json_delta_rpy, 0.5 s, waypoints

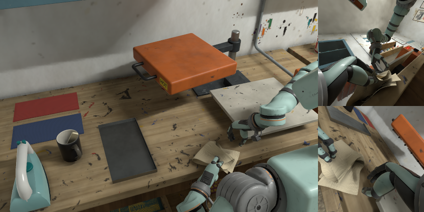R 393 40 51, 0 0 -100, 91 42 0, 24, tips 12 21 104, 18 58 105, 3 57 105. L 329 140 30, 60 -70 -37, -25 28 -93, 0, tips 13 -32 105, 18 -44 106, 3 -44 106. Camera -271 556 832, 75 -24 -61, -32 -95 -1

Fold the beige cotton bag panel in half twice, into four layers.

{"right": {"position": {"x": -0.2, "y": -0.1, "z": 0.1}, "rotation": {"roll": 0.1, "pitch": -0.1, "yaw": -0.1}, "thumb": {"thumb_x": 0.2, "thumb_y": 0.5, "thumb_z": 0.0}, "index": {"index_x": 0.0, "index_y": 0.1, "index_z": 0.0}, "middle": {"middle_x": 0.0, "middle_y": 0.1, "middle_z": 0.0}}, "left": {"position": {"x": -0.7, "y": -8.2, "z": -0.5}, "rotation": {"roll": -1.5, "pitch": -1.3, "yaw": 5.1}, "thumb": {"thumb_x": 0.7, "thumb_y": -12.1, "thumb_z": -3.9}, "index": {"index_x": -1.1, "index_y": 8.5, "index_z": -3.1}, "middle": {"middle_x": 0.3, "middle_y": 4.4, "middle_z": -1.9}}}
